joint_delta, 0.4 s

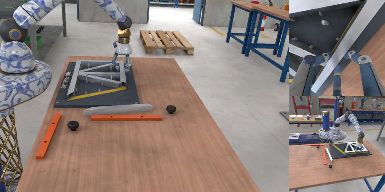R joints 28 46 4 88 -5 48 27, 531 -230 49, -2 -1 -100, 65 -76 0, 31, tips 0 -22 147, 21 13 147, -21 13 147. Torso joints 576. Base. Camera -686 -1162 604, 76 49 -42, 56 -82 6

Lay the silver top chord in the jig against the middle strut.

R499508499501500491501485t500522489i484484490m515484491 B500500500
